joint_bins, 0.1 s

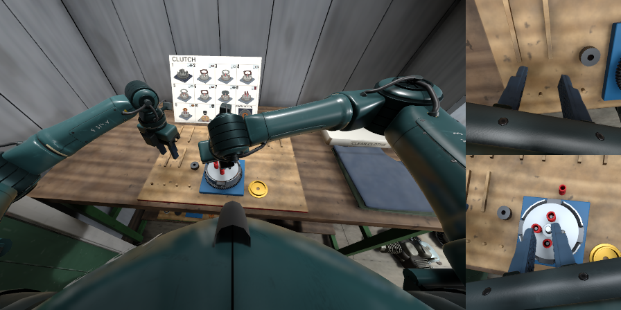R joints 90 15 -95 118 -125 86 91, 413 35 146, 52 14 -84, 25 -97 0, 22. L joints 64 45 -63 101 -106 101 26, 468 220 96, 0 -1 -100, -41 -91 1, 42. Torso joints 371. Base. Head 0 49. Camera 107 0 496, 66 0 -75, 0 -100 0

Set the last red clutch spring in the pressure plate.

132 135 127 128 132 114 111 50 129 128 129 128 129 130 128 97 125 128 128 128 128 128
